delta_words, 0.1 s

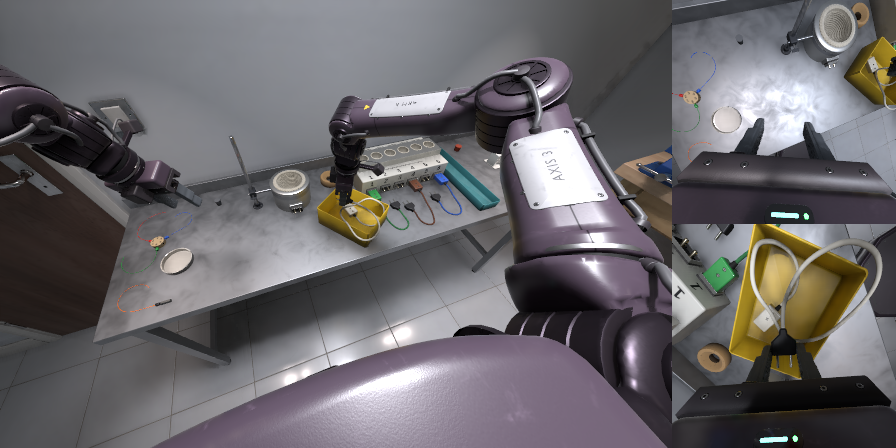R 25 513 520, -4 99 11, -13 10 -99, 34. L -354 376 366, 19 94 29, 98 -17 -7, 56. Camera 1453, 0 78 62, 100 0 0

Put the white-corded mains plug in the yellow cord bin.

R left 11 down 24 away 7 ccw 5 tipright 1 close 10 L right 0
